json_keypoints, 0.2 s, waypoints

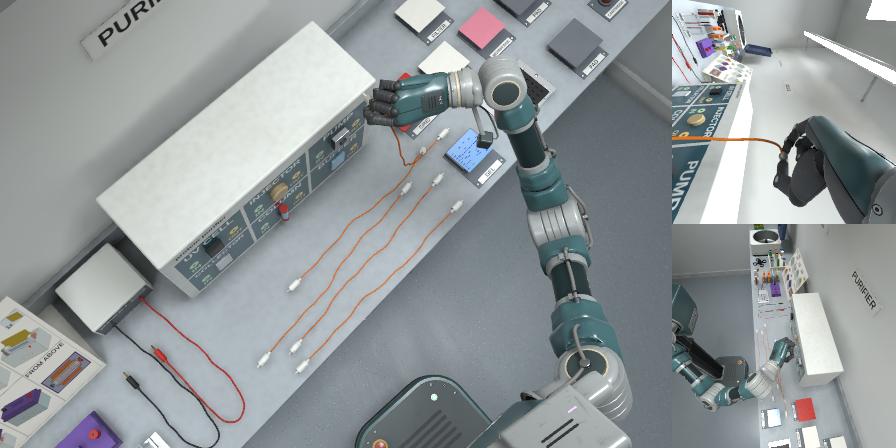R 639 -227 443, 80 32 -51, -10 91 41, 2, tips 17 34 106, 20 58 109, 6 46 62, -10 44 55, -22 43 50. Base. Camera 292 161 1483, 20 -19 -96, -66 -76 1
{"arm": {"points": [543.6, -265.3, 504.7, 640.4, -237.4, 438.5, 638.2, -217.1, 447.7], "thumb": [17.3, 34.2, 106.4], "index": [19.5, 57.7, 109.0], "middle": [6.2, 45.5, 61.9], "ring": [-10.3, 43.7, 55.2], "little": [-22.3, 42.5, 50.2]}, "base": [0.0, 0.0, 0.000]}

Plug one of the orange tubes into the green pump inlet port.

{"arm": {"points": [528.7, -210.7, 470.1, 627.2, -185.2, 405.7, 625.2, -166.7, 413.1], "thumb": [18.1, 46.0, 99.7], "index": [20.7, 44.7, 100.7], "middle": [6.2, 45.5, 61.3], "ring": [-10.4, 43.5, 55.4], "little": [-22.0, 42.9, 49.8]}, "base": [-0.2, -0.8, 0.000]}
